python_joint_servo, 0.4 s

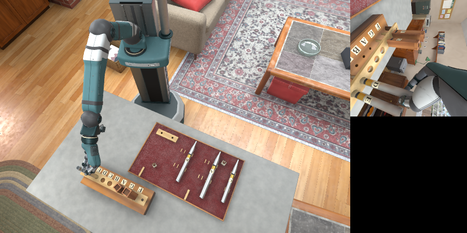R joints 5 40 81 -1 -63, 811 -86 258, 50 -58 -64, 76 65 0, 4, tips 15 33 124, 16 59 125, 7 45 63. Torso joints 700. Base. Camera 975 362 1154, -44 -8 -89, -8 100 -5
arm.servo_j([0.083, 0.705, 1.419, -0.014, -1.106])
arm.gripper.move(0.004)
arm.move_thumb(0.015, 0.033, 0.124)
arm.move_index(0.016, 0.059, 0.125)
arm.move_middle(0.007, 0.045, 0.063)
torso.move(0.700)
base.move(0.000, 0.000, 0.000)

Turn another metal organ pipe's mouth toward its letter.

arm.servo_j([0.090, 0.731, 1.311, 0.165, -0.980])
arm.gripper.move(0.000)
arm.move_thumb(0.016, 0.040, 0.123)
arm.move_index(0.017, 0.052, 0.123)
